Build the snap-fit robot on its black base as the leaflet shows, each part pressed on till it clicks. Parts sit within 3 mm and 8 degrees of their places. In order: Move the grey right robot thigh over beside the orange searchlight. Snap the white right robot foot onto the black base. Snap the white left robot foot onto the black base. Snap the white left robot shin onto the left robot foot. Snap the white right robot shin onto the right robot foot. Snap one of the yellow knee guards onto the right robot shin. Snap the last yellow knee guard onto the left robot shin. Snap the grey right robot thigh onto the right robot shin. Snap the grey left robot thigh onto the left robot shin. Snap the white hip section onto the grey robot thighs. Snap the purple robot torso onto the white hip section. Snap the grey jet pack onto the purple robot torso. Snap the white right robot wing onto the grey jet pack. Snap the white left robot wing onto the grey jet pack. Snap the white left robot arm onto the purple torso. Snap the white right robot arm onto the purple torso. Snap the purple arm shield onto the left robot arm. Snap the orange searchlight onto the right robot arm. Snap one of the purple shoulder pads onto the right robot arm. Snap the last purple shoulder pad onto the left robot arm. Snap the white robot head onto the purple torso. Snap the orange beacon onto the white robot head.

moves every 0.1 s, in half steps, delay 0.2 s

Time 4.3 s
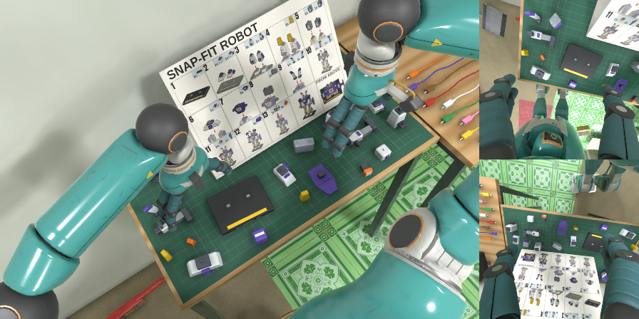C561 R535650350500600500426500433126t500425646i512574647m488574647e605611332 L461672327500600499574500568126t500575645i512426647m488426647e415626269

hold
B500500495
B502501483
B503502467
B505503451
B506503440
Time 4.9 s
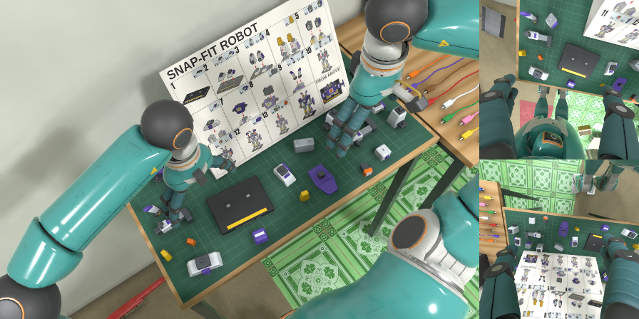C561 R539650349500600500424500435126t500425646i512574647m488574647e607611331 L464672329500600499576500565126t500575645i512426647m488426647e415626272

B506504433
B506504432
B506503434
B506503442
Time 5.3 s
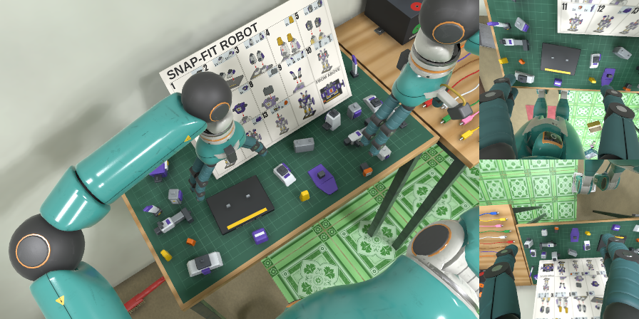C561 R556650346500600500413499450126t500425646i512574647m488574647e619611316 L479673340500600499587500550126t500575645i512426647m488426647e420626291

B505503453
B503502467
B501501483
hold
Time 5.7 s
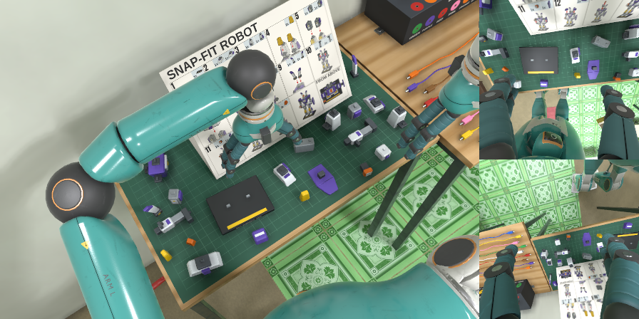C561 R570650341499600500406499465126t500425646i512574647m488574647e628611300 L493673348500600499594501535126t500575645i512426647m488426647e428626310

hold
hold
hold
hold
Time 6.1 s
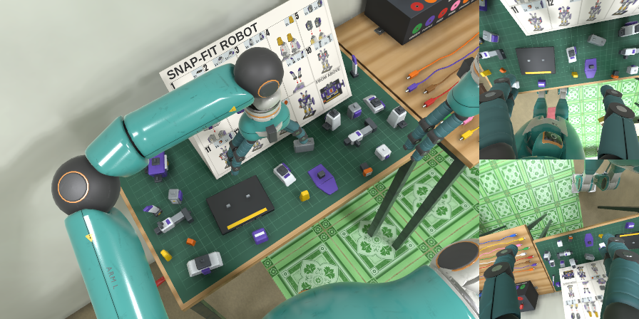C561 R572650340500600500406500467126t500425646i512574647m488574647e630611297 L495672348500600499594500534126t500575645i512426647m488426647e430626313

hold
R502502504500498502500
R504504510500496504500
R509506516500492506500
R513512523500486508500e515524513
R515516531500480510500e519530517
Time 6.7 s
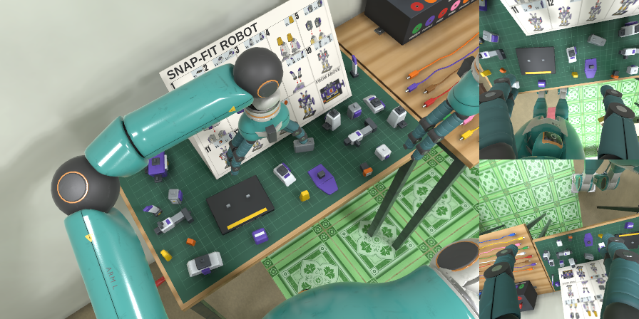C561 R572650341498600500406498465126t500425646i512574647m488574647e631613298 L495672348500600499594500534126t500575645i512426647m488426647e430626313

R514522539501476512500e521538527
R512528543501472514500e520546537
R506536550501468512500e516548543
R500540552503462512500e510550552
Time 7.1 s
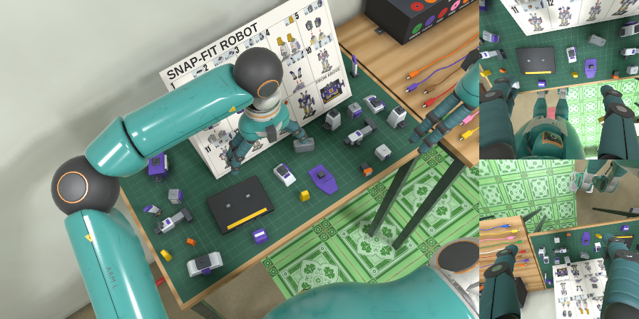C561 R575654347491600499412491453126t500425646i512574647m488574647e635619302 L495672348500600500594500534126t500575645i512426647m488426647e430626313

R492546554502458510500e505552558
R482548555502454508500e495548562
R474550553504452504500
R466550550506450502500e477536567
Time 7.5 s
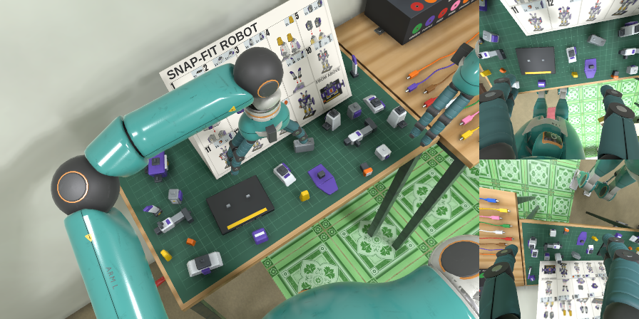C561 R575662359482598496430485431126t500425646i512574647m488574647e637630313 L495672348500600499594500534126t500575645i512426647m488426647e430626313

R458548546506448498500e471526565
R456542542508450496500e463514562
R452540540510448494500e459508558
R454536534508450492500e456504554
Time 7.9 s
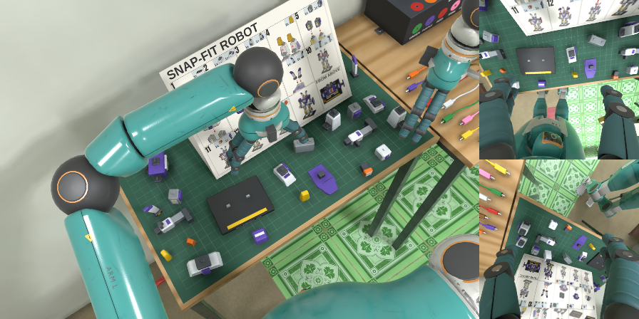C561 R568673369483598492460486410126t500425646i512574647m488574647e633638327 L495672348500600500594500534126t500575645i512426647m488426647e430626313

R461526528508456490500e458496544
R467522524508462490500e462494536
R471516519508468490500e467496530
R477510515508476492500e473492521
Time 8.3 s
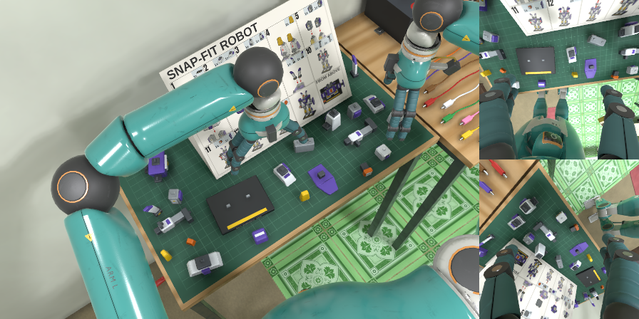C561 R558680377492599493495492400126t500425646i512574647m488574647e623639339 L495672348500600499594500534126t500575645i512426647m488426647e430626313

R484508511506482494500e481490513
R490504506504490496500
R496502502502496498500
hold
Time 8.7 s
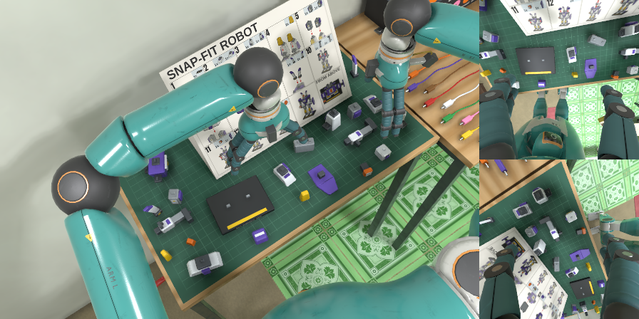C561 R553683380500600497515497401126t500425646i512574647m488574647e617637344 L495673348500600499594500534126t500575645i512426647m488426647e430626313

hold
hold
R496486510t500507500i500494500m500494500
R489478527t500512500i500488500m500488500
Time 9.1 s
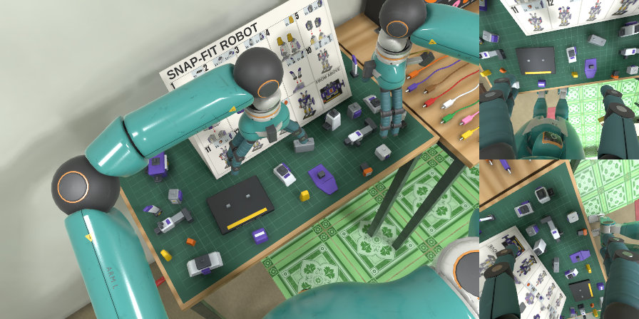C561 R553683381501600498517498401126t500425646i512574647m488574647e617637344 L495672348500600499594500534126t500575645i512426647m488426647e430626313

R478506555t500511500
R472542577t500509499i500490499m500490499
R473562575498500500500t500507500i500489500m500489500
R479564559500500502500t500506500i500489500m500489500
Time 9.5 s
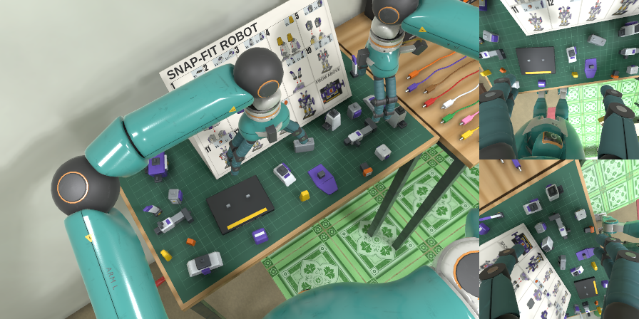C561 R550683389501600497516497401109t500436646i512562647m488562647e612637348 L495672348500600499594500534126t500575645i512426647m488426647e430626313

R489556533t500506500i500488500m500488500
R496544510t500506500i500489500m500489500
R500524502t500507500i500488500m500488500
R500508500t500508500i500488500m500488500
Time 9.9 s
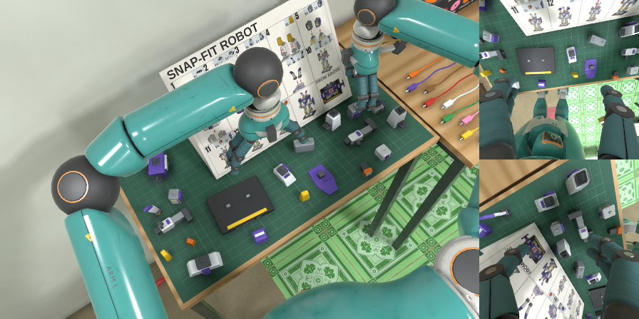C561 R546696399500600497516497401088t500444646i512549647m488549647e605643354 L495672348500600499594500534126t500575645i512426647m488426647e430626313

Rt500509500i500488500m500488500
Rt500509500i500488500m500488500
R500500500t500509500i500490500m500490500
Rt500509500i500495500m500495500
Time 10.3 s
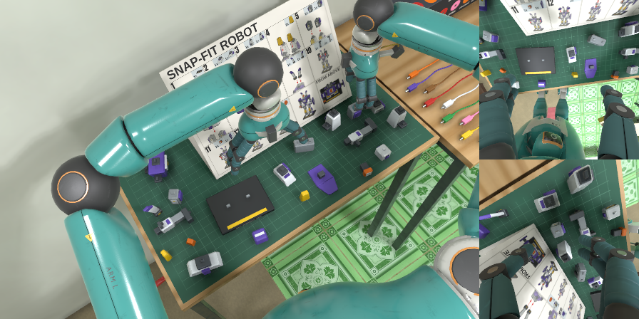C561 R546698399500600497516497401066t500453646i512536647m488536647e605644354 L495672348500600499594500534126t500575645i512426647m488426647e430626313

Rt500511500i500496500m500496500
Rt500512500
Rt500511498i500489498m500489498
Rt500525491i500479493m500479493
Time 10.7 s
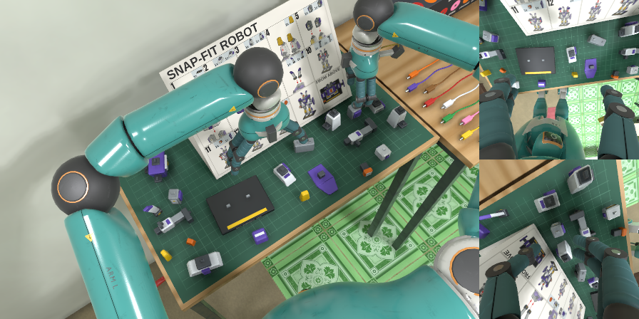C561 R546698400500600497516497401047t500464646i512529647m488529647e605644354 L495672348500600499594500534126t500575645i512426647m488426647e430626313

R500502500t500502500i500501500m500501500
R502514500
R504526500500500498500
R504536500
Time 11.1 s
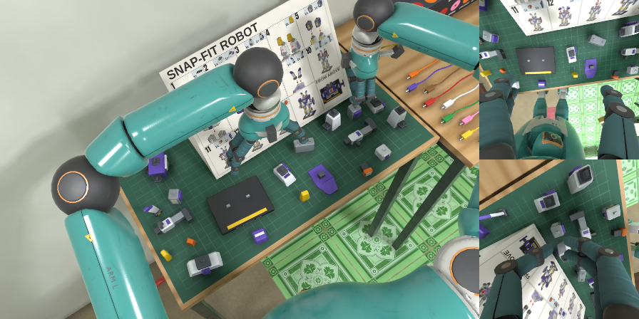C561 R546699400500600497516497401021t500480643i512518644m488518644e605644354 L495672348500600499594500534126t500575645i512426647m488426647e430626313

R502540500e500508502
R500540500e502506500
R500536500
R500532500
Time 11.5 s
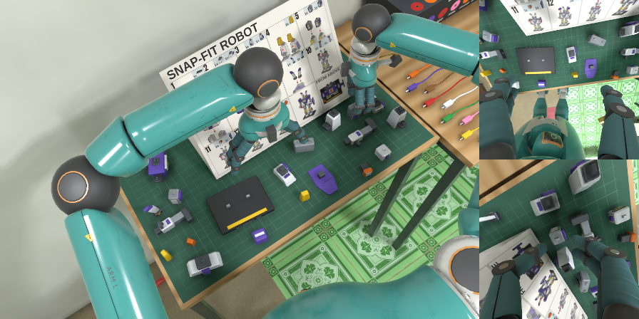C561 R547707399501600497516497401038t500472646i512527647m488527647e606646354 L495672348500600499594500534126t500575645i512426647m488426647e430626313

R500526500
R500518500
R500512500
R500506500
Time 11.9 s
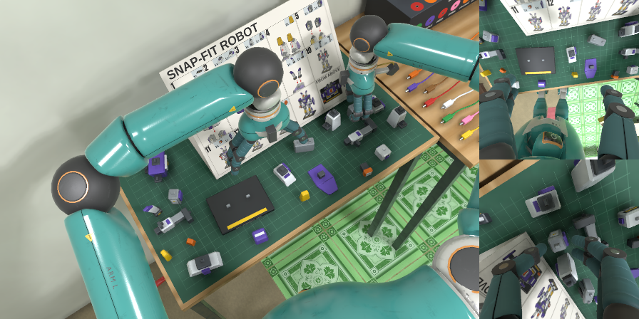C561 R547713399501600497516497401038t500472646i512527647m488527647e606648355 L495672348500600499594500534126t500575645i512426647m488426647e430626313

hold
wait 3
R500500502t500505500i500492500m500492500
Ri500489500m500489500
R500500500498500498500t500505500i500494500m500494500
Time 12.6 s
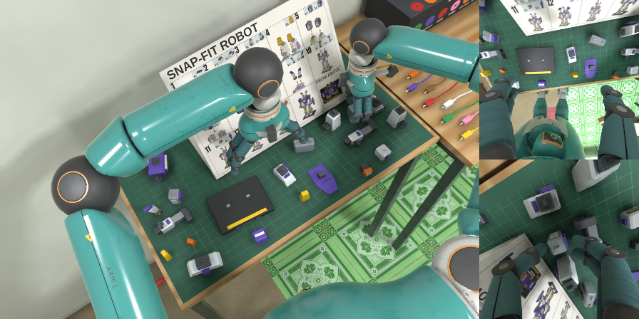C561 R547714399501600497516497401038t500472646i512527647m488527647e606649355 L495672348500600499594500534126t500575645i512426647m488426647e430626313

R500500500t500505500i500495500m500495500
R500500500500500500500t500501500i500499500m500499500
Rt500504499i500496499m500497499
Rt500507497i500493497m500495498
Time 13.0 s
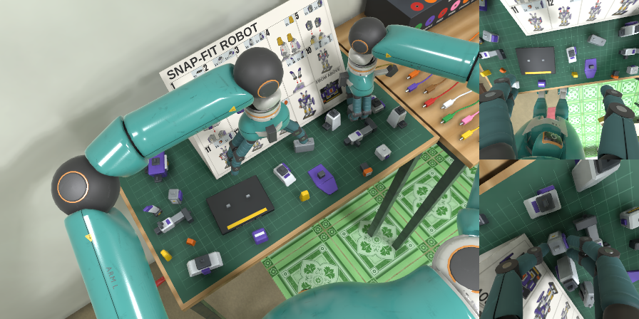C561 R547714400502600496516496401025t500477646i512520647m488519647e605649355 L495672348500600499594500534126t500575645i512426647m488426647e430626313

Rt500509497i500491497m500493498
hold
Rt500508497i500490497
R500496500t500507498i500491498m500498500
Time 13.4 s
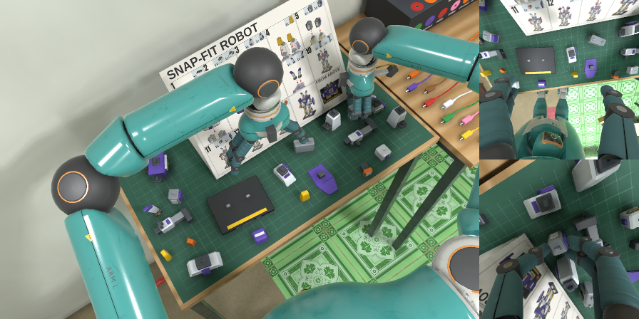C561 R547714400501600496516496401021t500479645i512519646m488515645e605649355 L495672348500600499594500534126t500575645i512426647m488426647e430626313

R500476500t500505499i500492498m500499500
R500452500500498500500
R498428492500494500500
R493418476500492500500t500506498
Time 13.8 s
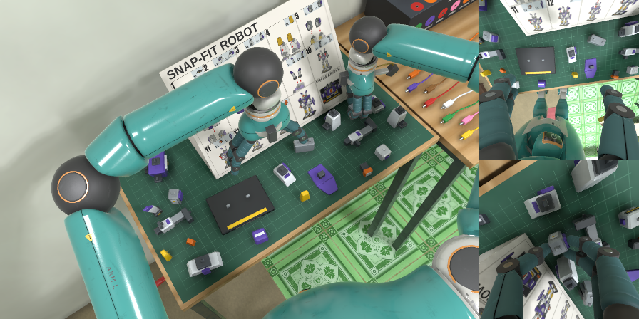C561 R547712400501600496516496401021t500479645i512519647m488514646e605648355 L495673348500600499594500534126t500575645i512426647m488426647e430626313

R481436443500488500500
R472464411498486500500
R469486395498484500500
R467502393498484500500t500507498m500498499e512486489
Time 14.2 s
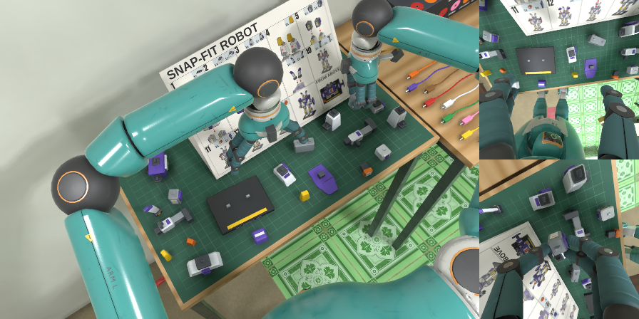C561 R545697394501600497522497403021t500479645i512519647m488514646e607643353 L495672348500600499594500534126t500575645i512426647m488426647e430626313

R467520399498484500500t500508498i500491497m500497499
R472536409498486500500t500509497i500490497
R483558443498490500500m500497499
R493568480498492502500t500509497i500489497m500496499
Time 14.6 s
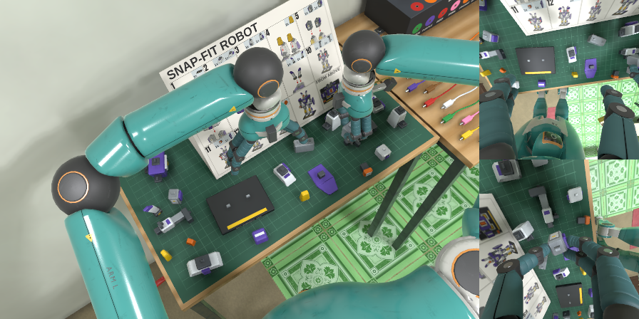C561 R538697371502600497534497406020t500479645i512519647m488514646e609641351 L495673348500600499594500534126t500575645i512426647m488426647e430626313

R498562498t500508498i500490497m500497499
R500544500500498500500t500506498i500491497m500498499
R500528500
R500516500
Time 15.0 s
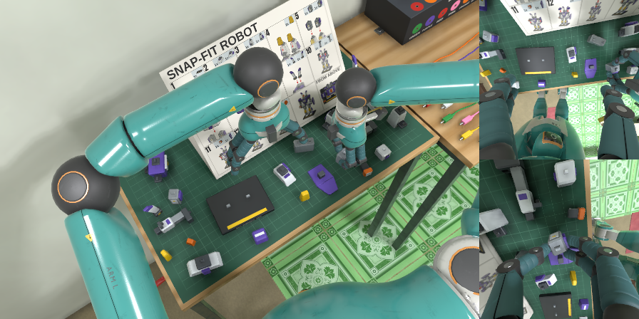C561 R536710364501600496540496408020t500479645i512519647m488514646e609645352 L495672348500600499594500534126t500575645i512426647m488426647e430626313

R500510502
R500506502
hold
hold
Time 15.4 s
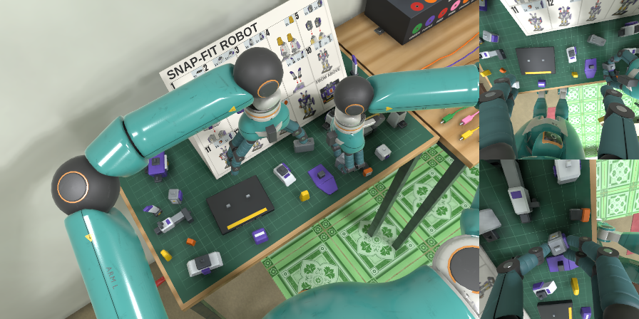C561 R536714364502600496540496408020t500479645i512519647m488514645e608647353 L495672348500600499594500534126t500575645i512426647m488426647e430626313

Rt500503499i500496499m500499500 L504478492t500492500i500508500m500508500
R500500500t500500501i500499500m500499500 L509458476t500488500i500512500m500512500
Rt500498500i500501500m500502500 L522452445t500489500i500511500m500511500
Rt500497500i500503500m500503500 L532458416t500491499i500511499m500511499
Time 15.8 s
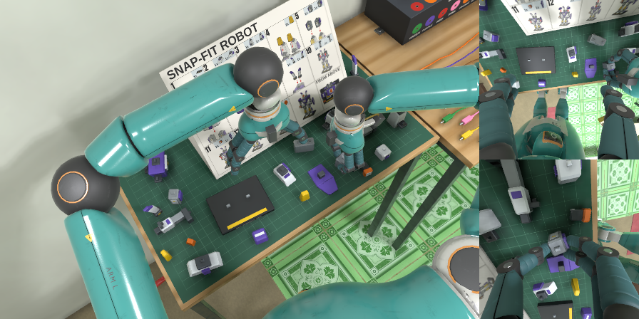C561 R535714364502600496540496408020t500479645i512519647m488514645e608647353 L495671347500600499594500534126t500574646i512428647m488428647e430625313

R502498500t500496499i500504500m500505500 L537460398t500493500i500511500m500511500
R502496500t500495500i500506500m500509501 L539466396t500494500i500511500m500511500
R502482502t500497500m500509501 L536472406t500494500i500512500m500512500e513460479
R506470510500502500500 L530476419t500493500i500512500m500512500
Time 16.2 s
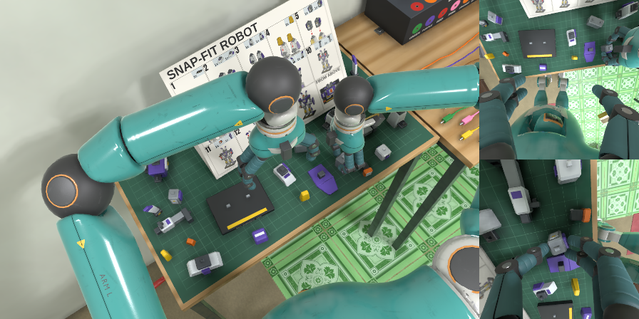C561 R536714364502600496540496408026t500476645i512521647m488516645e609647353 L501661331500600500594500534100t500560646i512443647m488443647e431618309

R522466533500520500500 L523480437t500493500i500512500m500512500
R535470554502542500500m500502500 L516488455t500492500i500512500m500512500
R543478564502560500500e525486481 L509494478t500492500i500505500m500505500
R543484564502570500500m500501500e521488483 Lt500491500i500505500m500505500
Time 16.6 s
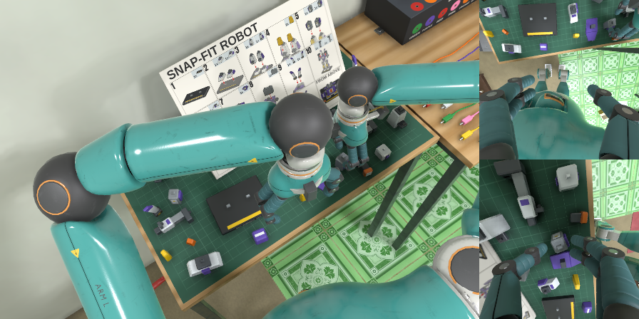C561 R538709367501600496534496406035t500473645i512526647m488525646e610645351 L507656313499600500594500534079t500553646i512456647m488456647e434611305

R541488562502576500500e515492487 Lt500491500
R539492560502578500500 Lt500491500
R539494558500576500500 Lt500490499i500510499m500510499
R541496558500576500500 Lt500498500i500501500m500501500
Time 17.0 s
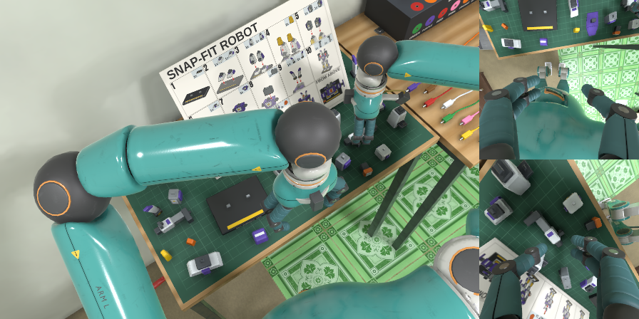C561 R547705381500600497485497401036t500473645i512526647m488526646e614643348 L509655310500600500594501534062t500543646i512463647m488463647e435610305

R541496560502576500500 Lt500490498i500507499m500507499
R541498562500574500500 Lt500501500i500496500m500496500
R541504562500566500500 Lt500501500
R539514556500554500500
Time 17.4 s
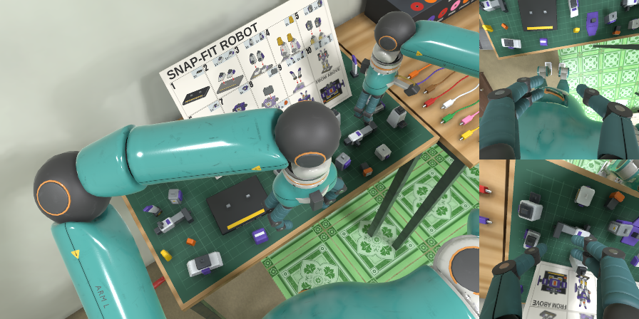C561 R556704394498600498433498426036t500473645i512526647m488526646e616643347 L509655310500600499594501534050t500535645i512468646m488468646e435610305

R526526537500532500500
R509532516502512500500
R500522502
hold
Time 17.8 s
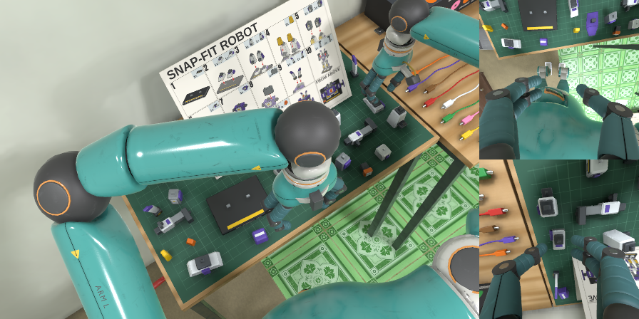C561 R564707405497600498410497458036t500473645i512526647m488526646e614645349 L509655311500600499594501534054t500536645i512465646m488465646e435610305

R500500500
hold
hold
hold
R500516500498498500500t500497500i500503500m500504500
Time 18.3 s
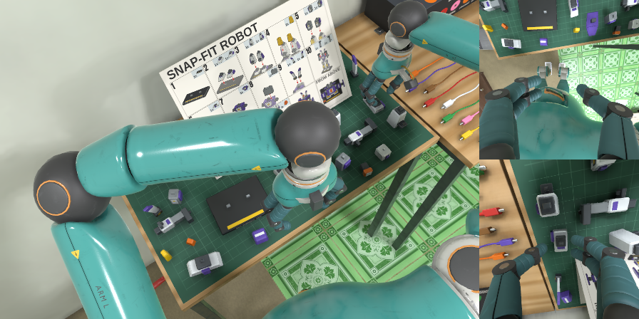C561 R564710405498600499409498458036t500473645i512526647m488526646e615646349 L509655310500600499594501534054t500536645i512465646m488465646e435610305

R500530500e494506506
R500536502498500498500m500503500e494504504
R500534502
R500526500
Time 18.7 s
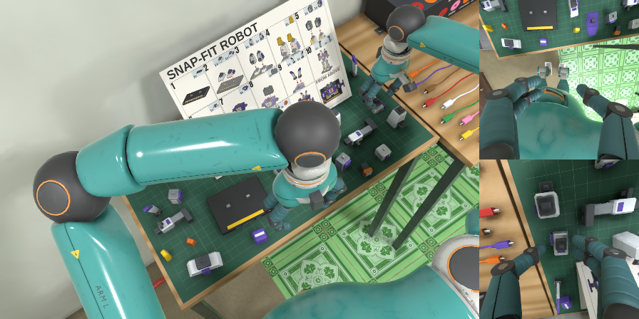C561 R564714405498600498410497457041t500470646i512528647m488529646e614647349 L509655310500600499594501534054t500536645i512465646m488465646e435610305

R500514500
R500506500
hold
hold
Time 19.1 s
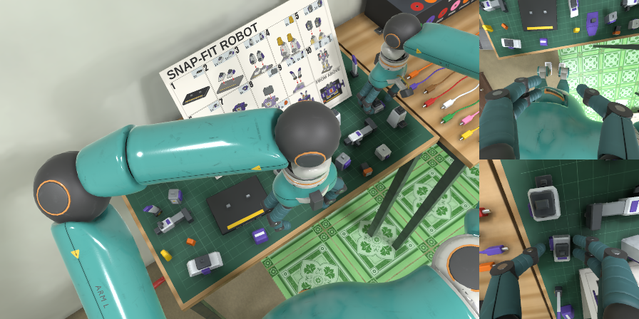C561 R564718405498600498409498458042t500470646i512529647m488529646e613648350 L509655310500600499594501534054t500536645i512465646m488465646e435610305

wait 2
R498500500t500505500i500494500m500495500
R498502498
Rt500505500
Rt500505500i500494500m500495500
Rt500505500i500494500m500495500
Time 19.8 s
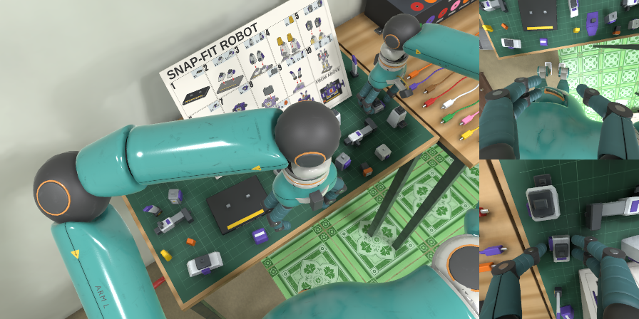C561 R563719405498600498409498458036t500473646i512526647m488526646e613648350 L509655310500600499594501534054t500536645i512465646m488465646e435610305

Rt500505500i500494500
Rt500501500i500498499m500499500
Rt500505498i500496498m500498499
Rt500509497i500493497m500495498
Rt500511496i500491497m500493498
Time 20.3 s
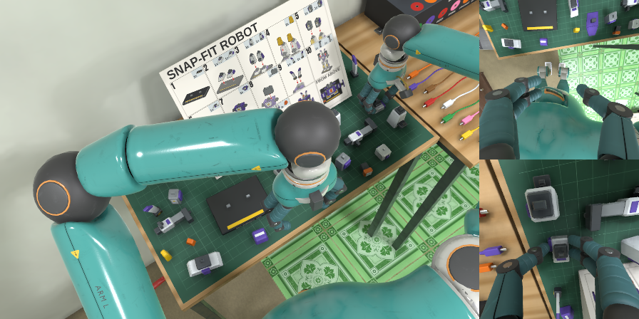C561 R563719405498600498409498458028t500476646i512522648m488522647e613648350 L509655310500600499594501534054t500536645i512465646m488465646e435610305

R500496500
R500472500m500493498
R498444498500496500500
R491422488502480500500
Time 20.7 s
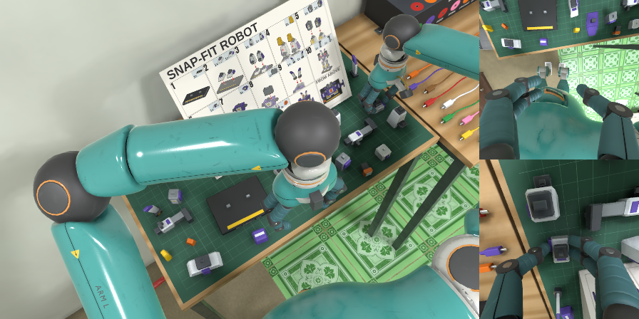C561 R563719405498600498409498458027t500478645i512521647m488522646e613648350 L509655310500600499594501534054t500536645i512465646m488465646e435610305

R479418471502460500500
R457440444500444500500
R440468423500436500500
R434488415502434500500
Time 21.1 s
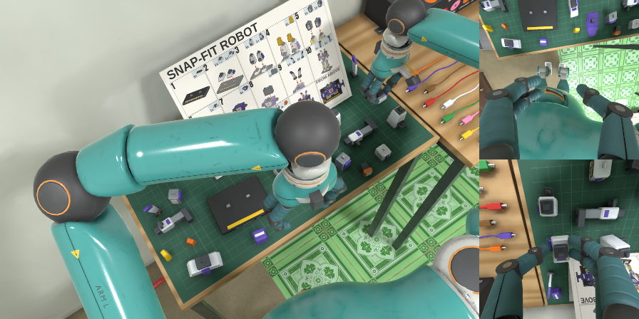C561 R561704402498600499417498444026t500478645i512521647m488522646e614644348 L509655310500600499594501534054t500536645i512465646m488465646e435610305

R434496415502430500500e492490502
R434500417500428500500
R434500419500426500500
R432500425500426500500
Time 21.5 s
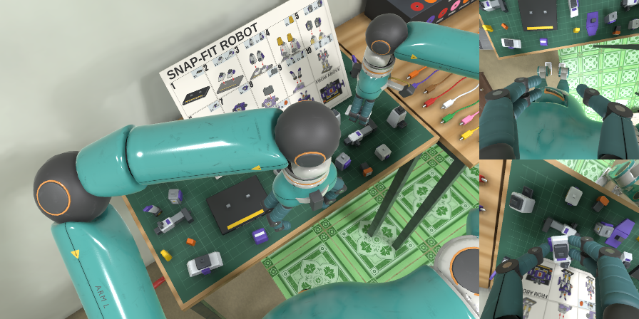C561 R548699385499600500454500411026t500478645i512521647m488522646e614642348 L509655310500600499594501534054t500536645i512465646m488465646e435610305

R431500429500424500500
R427500435498424500500
R425500437498424500500e435498531
R421500442500424500500e425498531
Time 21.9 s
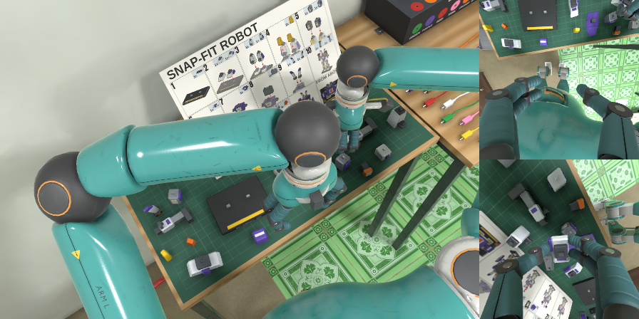C561 R533699369500600500508500400026t500478645i512521647m488522646e607642352 L509655310500600499594501534054t500536645i512465646m488465646e435610305

R419500446500424500500e421500530
R416502452500424500500
R414502454500424500500
R408498458500426500500
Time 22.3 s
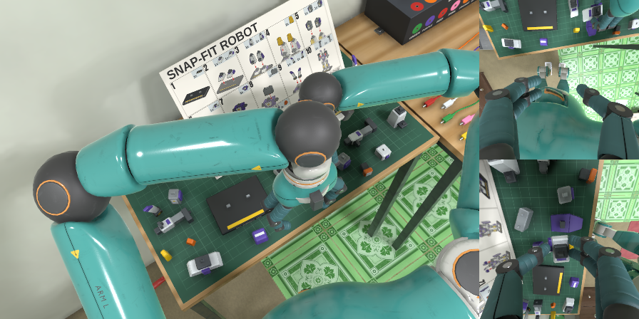C561 R516699356500600500562500421026t500478645i512521647m488522646e591642359 L509655310500600499594501534054t500536645i512465646m488465646e435609305

R404498462500426500500
R402500464500428500500
R400502465500430500500e394502493
R396504465500432500500
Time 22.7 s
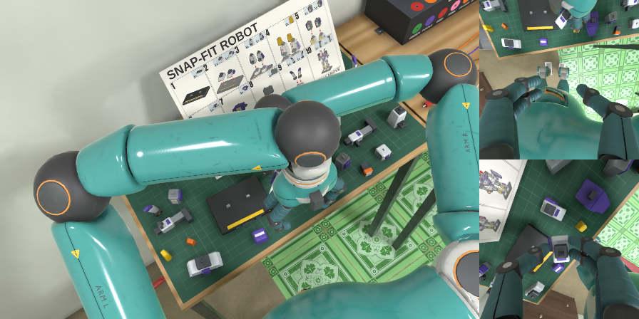C561 R496699346501600500594499467026t500478645i512521647m488522646e569644363 L509655310499600499594501534054t500536645i512465646m488465646e435610305

R398510465500434500500
R421528474500444500500
R449546484500456502500
R480552495500472502500
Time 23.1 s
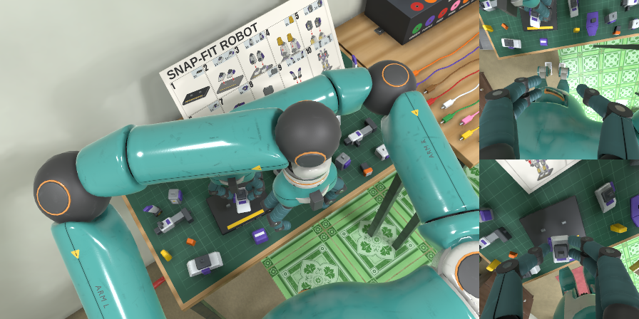C561 R474700338503600500598497517026t500478645i512521647m488522646e545645360 L509655310499600499594501534054t500536645i512465646m488465646e435610305

R502544502500488502500
R508526502500496500500
R504510502
hold
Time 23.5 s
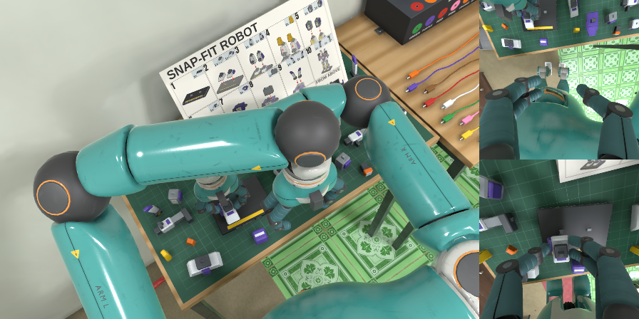C561 R468710336502600501592498539026t500478645i512521647m488522646e538651359 L509655310500600499594501534054t500536645i512465646m488465646e435610305

hold
hold
R496502508
R493506516
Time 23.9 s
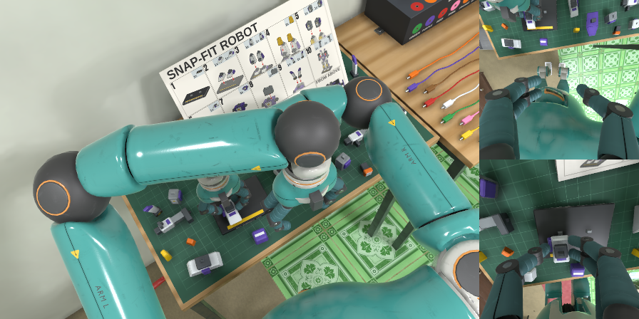C561 R468711337502600501592497540026t500478645i512521647m488522646e539652359 L509655310500600499594501534054t500536645i512465646m488465646e435610305

R493506518
R495506514
R496506510502500500500
R498508506
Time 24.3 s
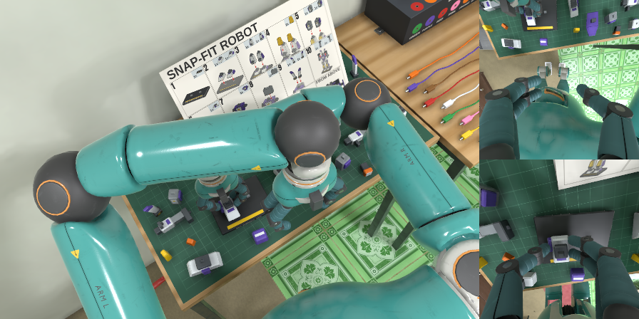C561 R467712340503600501592497540026t500478645i512521647m488522646e539653359 L509655310500600499594501534054t500536645i512465646m488465646e435610305

R498510502
R500512502
R500512500
R500510500
